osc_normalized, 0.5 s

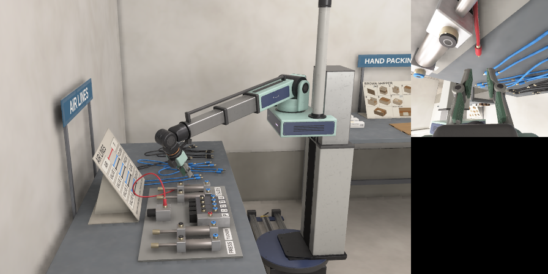R 621 415 891, -37 -39 -84, 73 -69 0, 25. Base. Camera 629 2213 1591, -5 -96 -28, -100 6 -1

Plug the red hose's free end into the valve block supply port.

[0.001, 0.000, -0.217, -0.034, 0.040, -0.013, 0.64, 0.000, 0.000, 0.000]
